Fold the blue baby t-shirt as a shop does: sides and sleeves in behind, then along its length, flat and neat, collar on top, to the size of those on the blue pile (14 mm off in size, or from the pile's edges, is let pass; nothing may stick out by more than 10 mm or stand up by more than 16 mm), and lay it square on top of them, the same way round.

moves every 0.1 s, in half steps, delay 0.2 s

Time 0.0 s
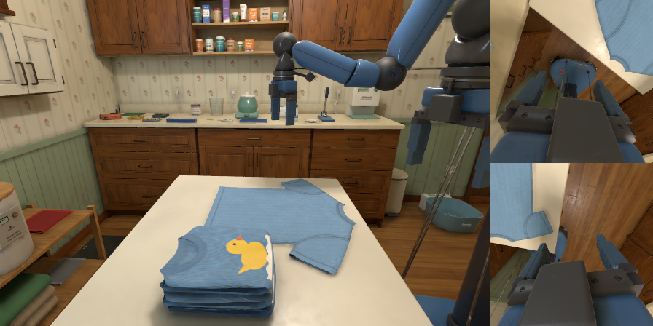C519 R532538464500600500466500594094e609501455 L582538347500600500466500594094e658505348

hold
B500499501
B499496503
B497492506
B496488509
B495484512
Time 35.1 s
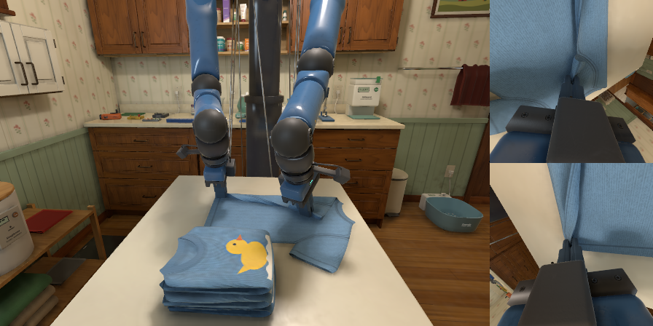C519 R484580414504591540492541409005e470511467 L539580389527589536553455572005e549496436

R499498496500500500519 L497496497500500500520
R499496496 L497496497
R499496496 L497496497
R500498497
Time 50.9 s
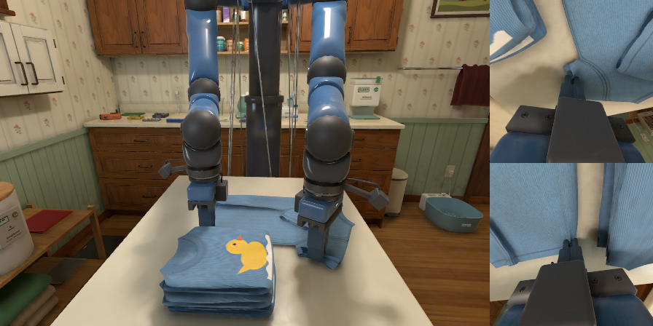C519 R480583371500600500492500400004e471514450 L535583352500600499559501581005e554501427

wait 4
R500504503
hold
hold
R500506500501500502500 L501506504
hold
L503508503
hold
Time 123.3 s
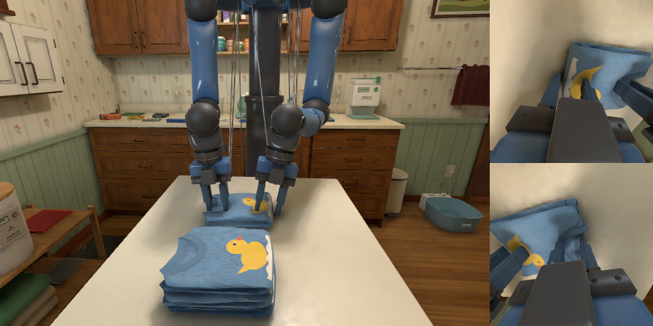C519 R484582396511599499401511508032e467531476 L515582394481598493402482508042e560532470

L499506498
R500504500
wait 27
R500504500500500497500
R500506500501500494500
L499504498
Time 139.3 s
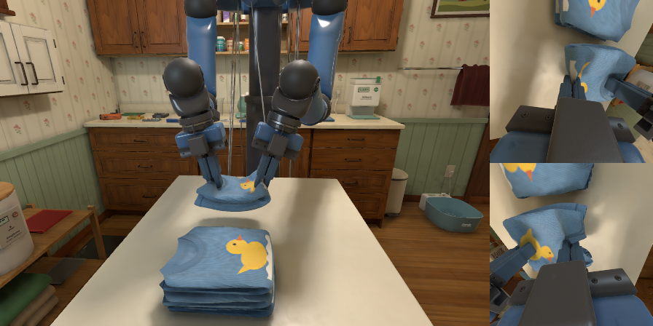C519 R485558379522597498403522508007e467523457 L509558378469595494405469508007e555525453

hold
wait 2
L499498498
R499494486 L499494486
R497490471499502498500 L497490471
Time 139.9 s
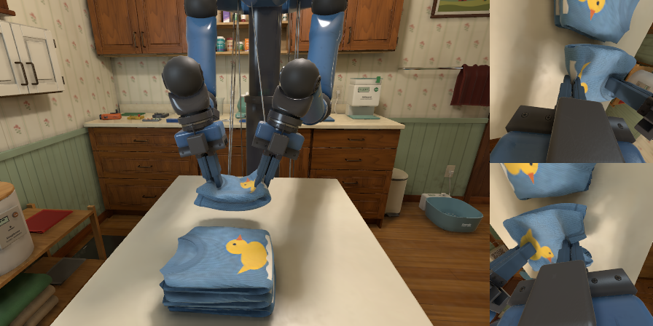C519 R485557379522597498403522508007e467523456 L509557377469595494405469508007e555525452

R497488464497502500500 L498490466
R498490466 L498488466
R498488466 L498488466
R496486467497500500500 L496488467
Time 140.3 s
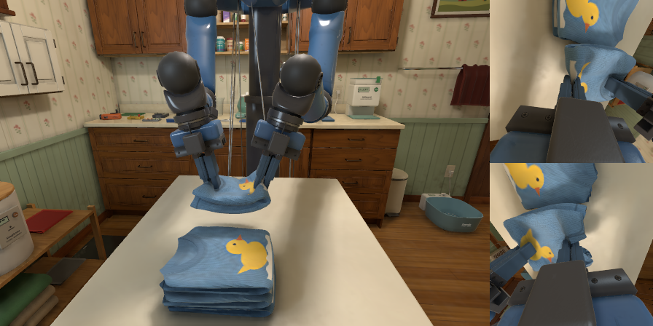C519 R484556373523597497403523508007e467520452 L509556371468595494405469508007e554522448

R496486467 L496488467
R496488467 L498488466
R497492464 L498490463
R497494458 L497494461
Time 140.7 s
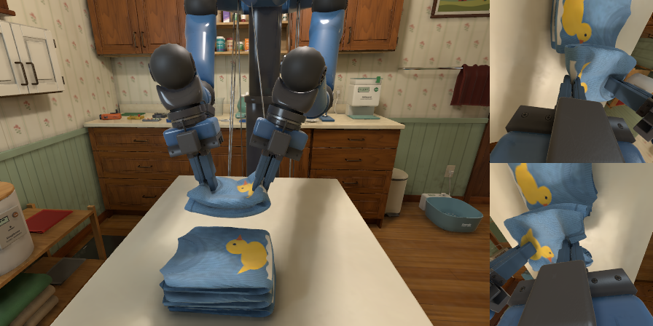C519 R484553365523597496403523508007e467515446 L508553363468595494405469508007e552517441

R497494458497500500500 L497496458
R497494458 L497494458
R496496460 L497494458
R496494460498502501500 L499494460
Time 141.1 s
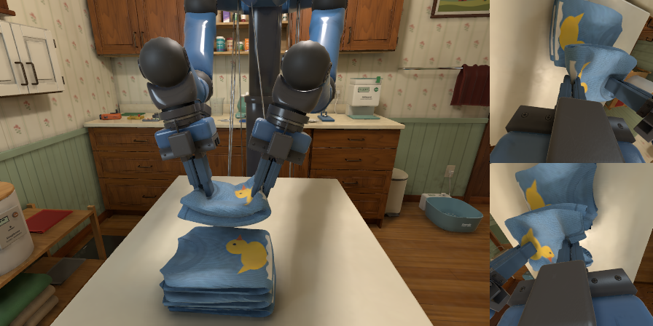C519 R483552356523597496403523508007e466508438 L507552354468595494405469508007e551511433

R497494458 L499494460
R499496460497500500500 L497494461
R497496471497500500500 L497496471
R498498481 L498498481
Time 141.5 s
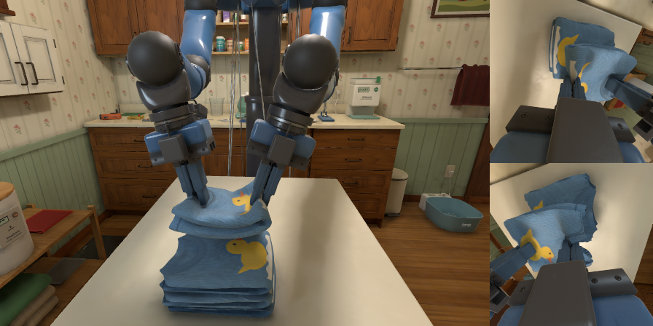C519 R482551347522597495403523508007e466499431 L506551345468595494405469508007e549502425

R499498486 L499498486
R499498486497500500500 L499498486
R500498484 L500498484
R499498486 L500498484
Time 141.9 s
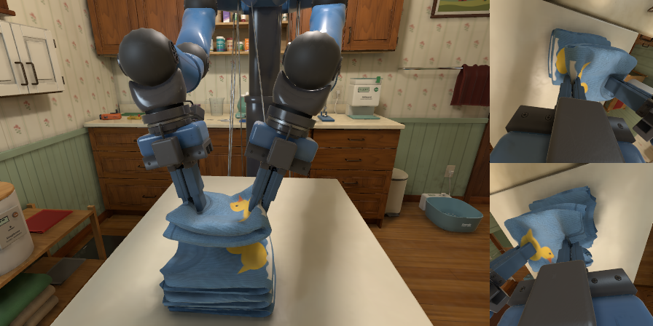C519 R481551342523597494403523508007e466492426 L506551340468595494405469508007e548495421

hold
R500500497
hold
hold
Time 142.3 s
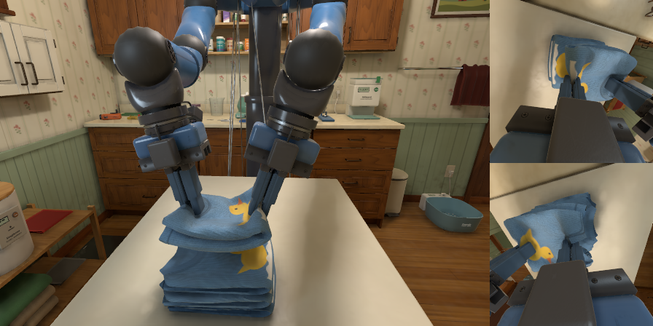C519 R481551340523597493403523508007e466488424 L506551338468595494405469508007e548490418

hold
L500500500
hold
R500506500e501510502 L500506500e499504498
R500520503e501524502 L500520500e499520498
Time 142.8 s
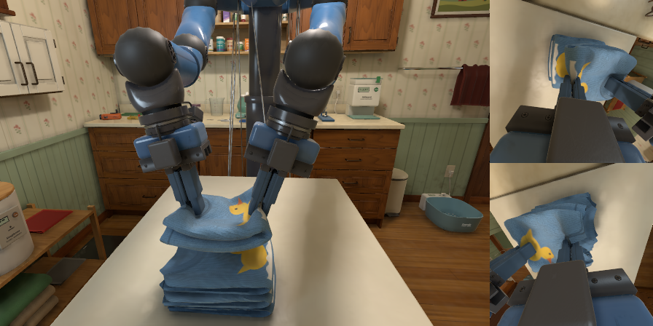C519 R481551340523597493403523508007e466488423 L506551338468595494405469508007e548491418

R500534503e501538502 L500534503e500534500
R500542500e500540500 L501542502e500538500
R500540497e502538499 L500540500e499538498
R500528500e500538500 L500530500e500536500
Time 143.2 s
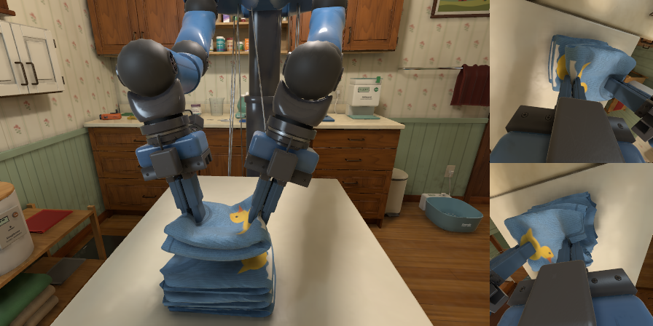C519 R481555340523597493403523508007e466493424 L506555338469595494405469508007e548495418

R500512500e501522502 Le500522500
hold
hold
R500500503
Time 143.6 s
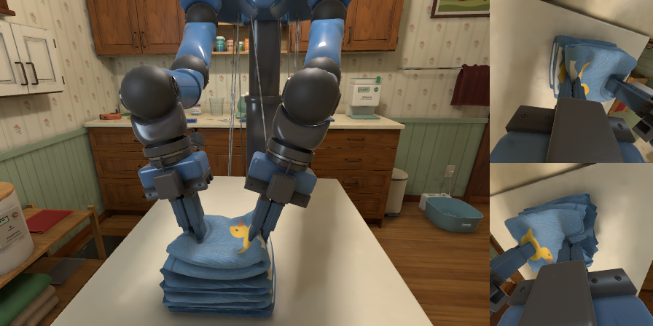C519 R481562340523597493403523508007e466500424 L506562338469595494405469508007e548502418

hold
hold
hold
L500500500
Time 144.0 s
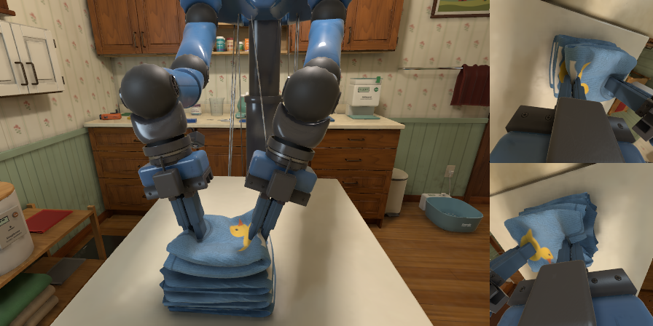C519 R481562340523597493403523508007e466499424 L506562338468595494405469508007e548502418

R501502502 L500502500
R501506502 L500504500
R500508500 L501506502
R497508500 L501508502
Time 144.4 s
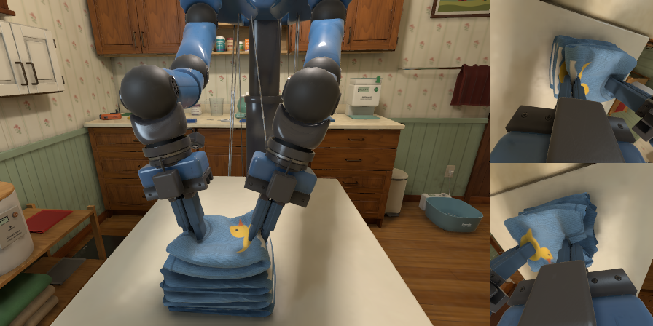C519 R481562340523597493403523508007e466499424 L506562338468595494405469508007e548502418

R498510501 L500508500
R500510500 L500506500
R500510500 L500506503
R498508501 L501508502
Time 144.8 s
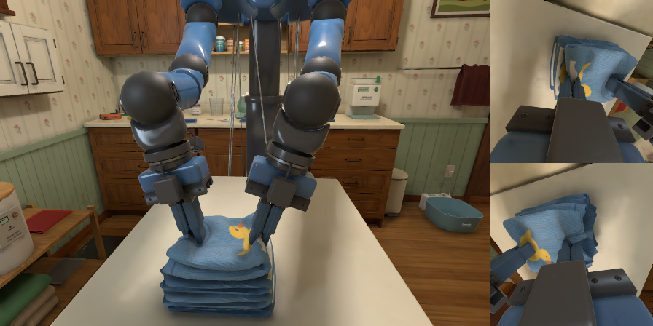C519 R481564340523597493403523508007e466499423 L506564338468595494405469508007e548502418

R498508501 L500506500
R500508500 L500504500
hold
hold
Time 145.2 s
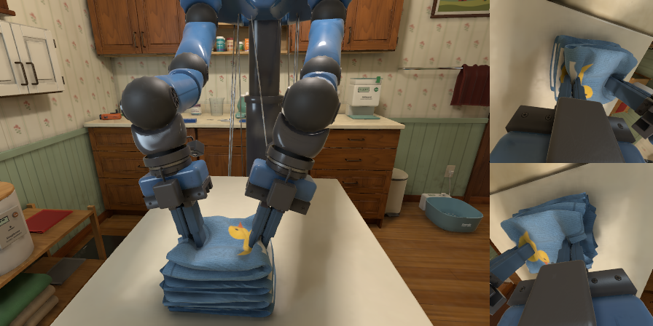C519 R481566340523597493403523508007e466498423 L506565338468595494405469508007e548501417

R500500500 L500500500
hold
hold
hold
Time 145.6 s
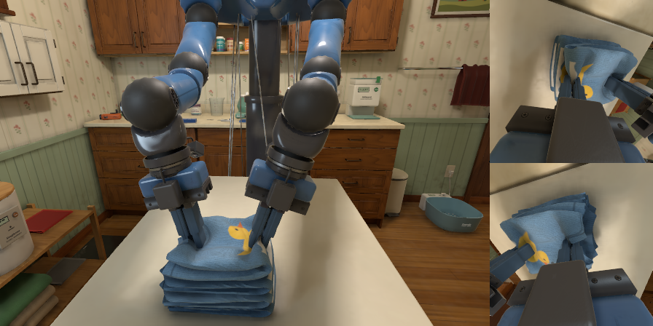C519 R481566340523597493403523508007e466498423 L506565338468595494405469508007e548501418

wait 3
R501502502
L500502500
R500500500
L500502500
hold
